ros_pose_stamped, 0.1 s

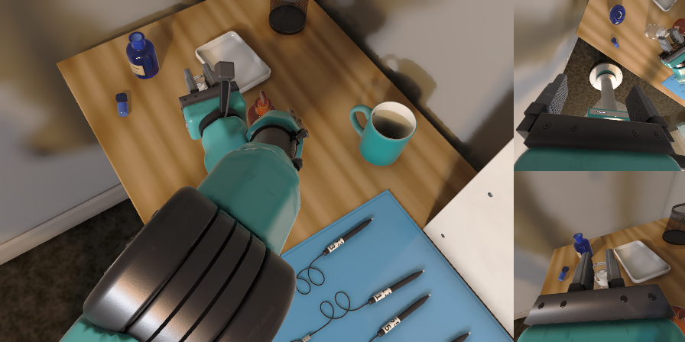R 768 24 120, 53 84 -9, 85 -53 -1, 21. L 694 243 357, 0 0 -100, 0 -100 0, 94. Camera 420 -332 731, 38 25 -89, 58 -81 2
right_pose: {position: {x: 0.7684, y: 0.0243, z: 0.1201}, orientation: {x: -0.649, y: -0.352, z: -0.588, w: 0.330}}
right_gripper: {position: 0.0211}
left_pose: {position: {x: 0.6942, y: 0.2430, z: 0.3570}, orientation: {x: 1.000, y: 0.000, z: 0.001, w: 0.001}}
left_gripper: {position: 0.0940}

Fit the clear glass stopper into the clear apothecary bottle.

right_pose: {position: {x: 0.7684, y: 0.0243, z: 0.1202}, orientation: {x: -0.648, y: -0.352, z: -0.589, w: 0.330}}
right_gripper: {position: 0.0401}
